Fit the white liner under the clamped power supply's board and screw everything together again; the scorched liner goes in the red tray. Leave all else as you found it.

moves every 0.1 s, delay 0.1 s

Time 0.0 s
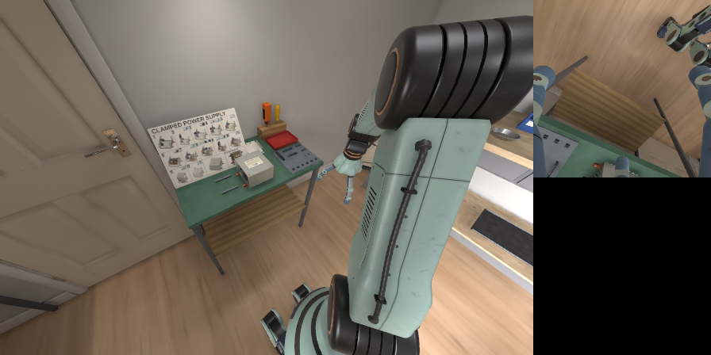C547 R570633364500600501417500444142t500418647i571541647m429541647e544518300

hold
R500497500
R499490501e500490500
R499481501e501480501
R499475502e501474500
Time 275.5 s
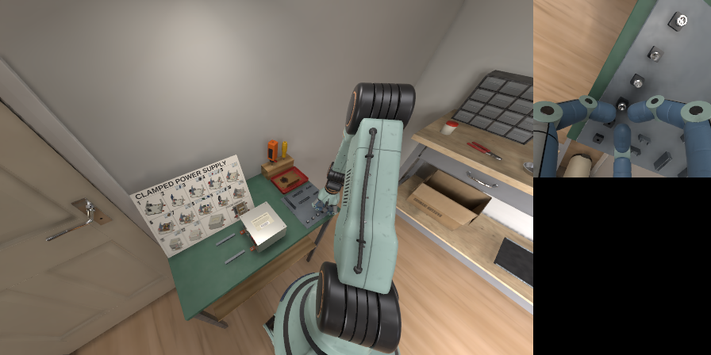C547 R568685369500600500444500583015t500484633i513507633m487508633e554543335

R500512500
R500512500
R500508500
R500504500
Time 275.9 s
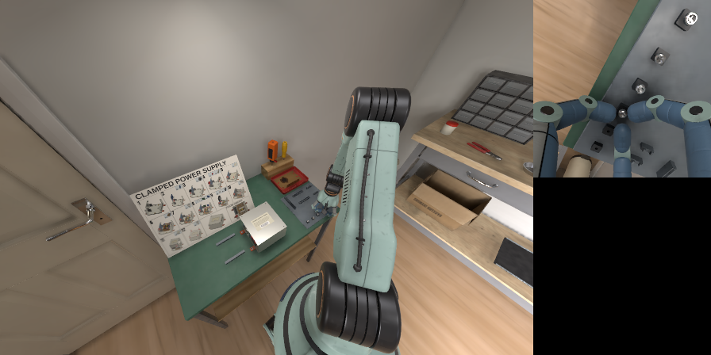C547 R568689369500600500444500583015t500484633i513507633m487508633e554546337

hold
hold
hold
Rt500505500i495498500m504497500
hold
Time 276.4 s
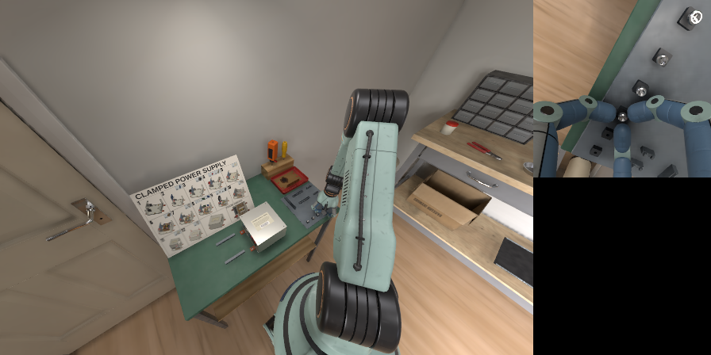C547 R568690369500600500444500583015t500484633i513507633m487508633e554547338

Rt500505500m504497500
Rt500502499i497498498m503498498
Rt500504497i494496495m506497495
Rt500506495i492495493m509495493
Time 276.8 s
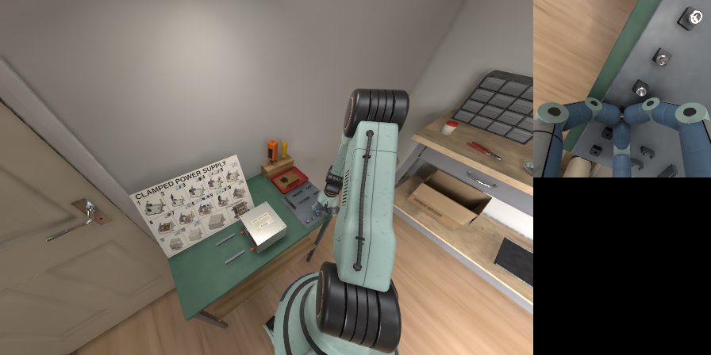C547 R568690369500600500444500583006t500489633i509505633m490505633e554547338

Rt500505496m508496494
Ri493496495m507496496
hold
hold
Rt500502499i496498498m503498498
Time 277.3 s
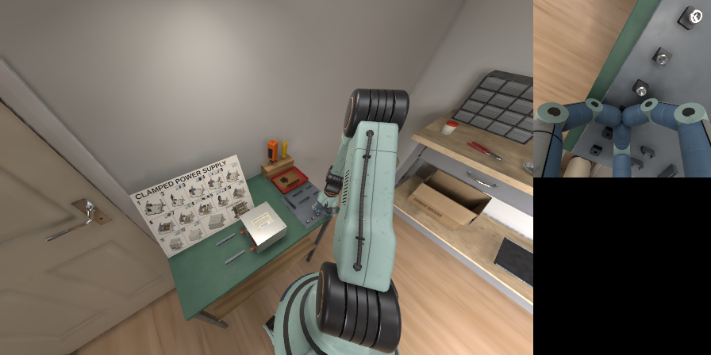C547 R568690369500600500444500583003t500490632i508504631m492505631e554547338

Rt500500499i500500499m501500500
Rt500498500i502501500m498501500
Rt500496500i504502500m496502500
Rm497502500
Ri502501500
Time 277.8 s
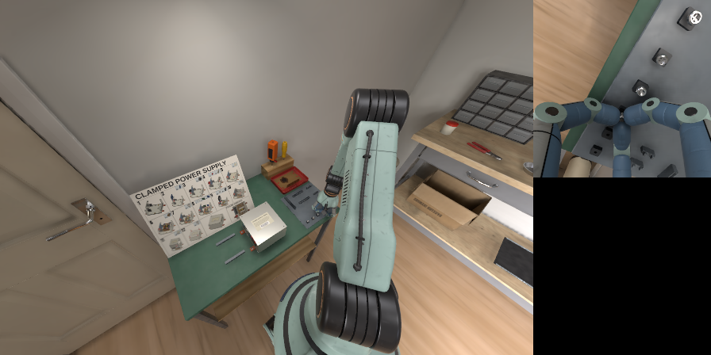C547 R568690369500600500444500583007t500488632i510506632m490505631e554547338

Rt500499500i502501500
Rt500499501i501501501m499501501
Ri501501501
Ri501501501m499501501
Rt500499500
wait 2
R500499500m499500500
R499498500
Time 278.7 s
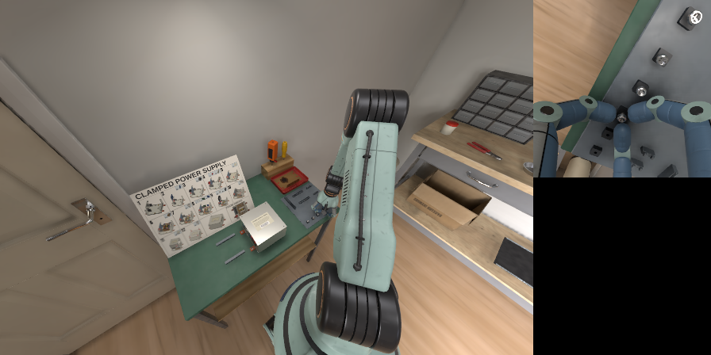C547 R568690369500600500444500583014t500484633i513508633m487508632e554547338

R499499499
hold
hold
Rt500505500i496497500m504498500
hold
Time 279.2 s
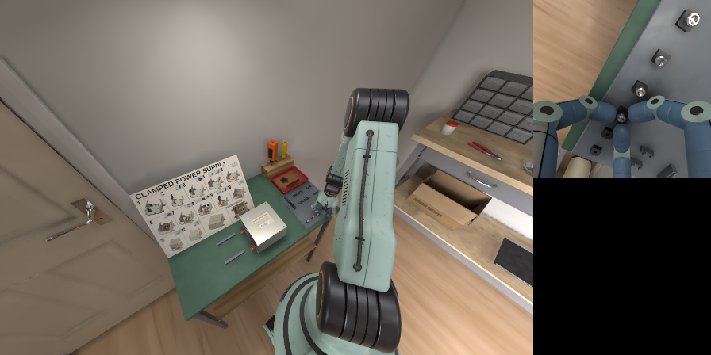C547 R568689368500600500444500583015t500484632i513508633m487508632e554547338

Rt500505500i496498500m504498500
Rt500501499i497499498m502499499
Rt500503497i494497496m505497496
Rt500503498
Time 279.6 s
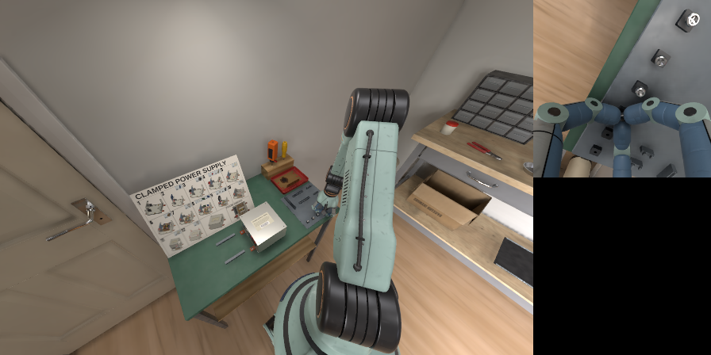C547 R568689368500600500444500583006t500489632i509505633m490506632e554547338

Rt500502499i497498498m504498498
Rt500502499i496498497
Rt500503499m504498498
Rt500503498i495497497m505497497
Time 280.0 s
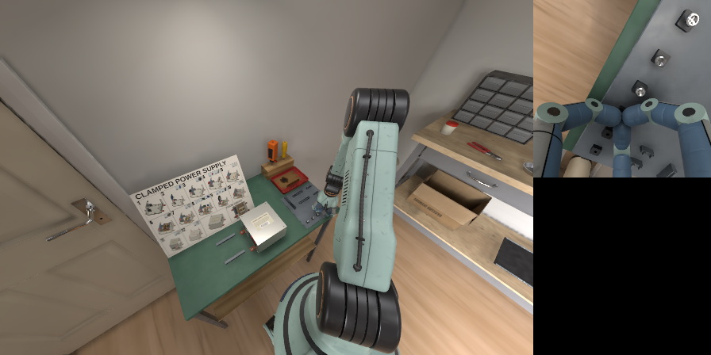C547 R568689369500600500444500583004t500490631i508505631m491505631e554547338

Rt500504498i494497496m506497496
Rt500503498i496497497m505497497
Rt500501499i498499499m502499499
Rt500499500i501501500m499501500
